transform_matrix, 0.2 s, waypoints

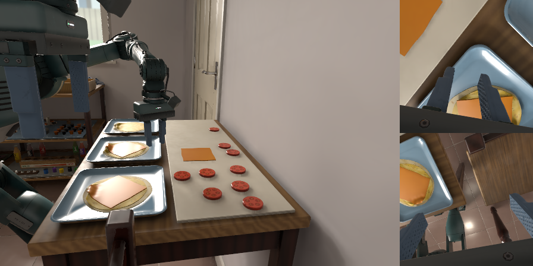R 384 -290 232, -1 0 -100, 0 -100 0, 110. L 451 90 58, 1 1 -100, -83 -56 -1, 32. Base. Camera 546 -599 310, 5 95 -31, 100 -4 3
right matrix: 1.000 0.001 -0.008 0.384 0.001 -1.000 0.003 -0.290 -0.008 -0.003 -1.000 0.232; gripper: 0.110
left matrix: 0.561 -0.828 0.005 0.451 -0.828 -0.561 0.012 0.090 -0.007 -0.011 -1.000 0.058; gripper: 0.032
base: 0.000 0.000 0.000

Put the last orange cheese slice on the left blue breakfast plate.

right matrix: 1.000 0.001 -0.009 0.384 0.001 -1.000 0.003 -0.290 -0.009 -0.003 -1.000 0.232
left matrix: 0.690 -0.723 0.010 0.505 -0.723 -0.690 0.022 0.074 -0.009 -0.023 -1.000 0.059
